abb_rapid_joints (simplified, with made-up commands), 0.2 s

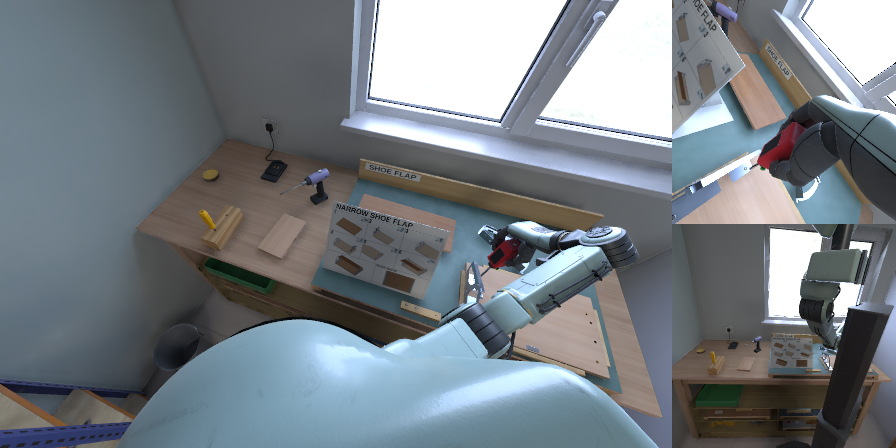R joints 89 45 63 35 -95 -66, 214 -668 259, -1 1 -100, 96 -28 -1, 36, tips 20 28 149, 30 82 150, 9 83 150, -14 52 67. Torso joints 824. Base. Head -26 54. Camera 97 -35 935, 53 -26 -81, -44 -90 0
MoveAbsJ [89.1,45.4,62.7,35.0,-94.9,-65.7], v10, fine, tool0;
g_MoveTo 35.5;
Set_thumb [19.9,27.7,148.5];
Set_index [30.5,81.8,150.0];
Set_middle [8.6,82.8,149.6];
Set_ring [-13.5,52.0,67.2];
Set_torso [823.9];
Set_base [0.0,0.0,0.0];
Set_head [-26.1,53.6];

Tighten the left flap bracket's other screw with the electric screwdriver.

MoveAbsJ [88.9,44.3,62.3,35.2,-93.4,-66.6], v80, fine, tool0;
g_MoveTo 20.4;
Set_thumb [23.1,65.3,135.7];
Set_index [28.4,62.9,144.0];
Set_middle [7.7,65.5,142.2];
